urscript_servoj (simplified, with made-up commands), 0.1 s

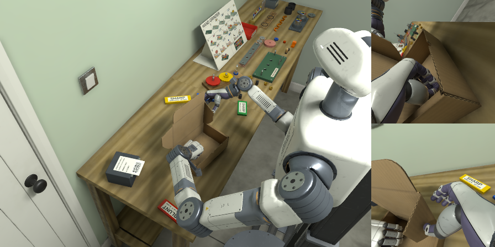R joints -4 13 26 107 61 -70 13, 488 -300 153, 20 76 -62, 96 -28 -3, 56, tips 12 16 124, 21 85 126, 4 88 125, -13 87 121, -27 86 110. L joints 45 10 -79 67 94 -42 -83, 463 -125 16, 16 -26 -95, 37 91 -19, 0, tips 12 -44 122, 20 -51 123, 4 -56 125, -12 -56 121, -28 -58 109. Torso joints 873. Base. Camera 190 669 1136, 26 -63 -73, -92 -39 2
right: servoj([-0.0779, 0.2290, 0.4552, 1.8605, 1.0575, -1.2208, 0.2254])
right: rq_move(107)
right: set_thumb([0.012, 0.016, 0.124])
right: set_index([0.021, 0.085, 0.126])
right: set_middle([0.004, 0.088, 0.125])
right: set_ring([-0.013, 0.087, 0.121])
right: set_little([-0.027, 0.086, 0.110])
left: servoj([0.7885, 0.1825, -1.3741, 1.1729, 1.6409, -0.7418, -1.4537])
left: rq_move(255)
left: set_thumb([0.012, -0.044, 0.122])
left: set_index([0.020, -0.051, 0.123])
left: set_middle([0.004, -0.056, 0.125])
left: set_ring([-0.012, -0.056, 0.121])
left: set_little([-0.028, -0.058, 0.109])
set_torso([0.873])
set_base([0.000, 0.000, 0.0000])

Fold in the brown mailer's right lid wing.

right: servoj([-0.0751, 0.2234, 0.3736, 1.9099, 0.9659, -1.1594, 0.3559])
right: rq_move(215)
right: set_thumb([0.018, 0.047, 0.116])
right: set_index([0.021, 0.065, 0.123])
right: set_middle([0.004, 0.075, 0.123])
right: set_ring([-0.013, 0.079, 0.121])
right: set_little([-0.027, 0.081, 0.109])
left: servoj([0.7738, 0.1624, -1.3752, 1.1110, 1.6477, -0.7445, -1.4979])
left: set_thumb([0.015, -0.042, 0.123])
left: set_index([0.020, -0.053, 0.124])
left: set_middle([0.004, -0.056, 0.124])
left: set_little([-0.027, -0.059, 0.109])
set_torso([0.872])
set_base([0.000, 0.000, -0.0002])
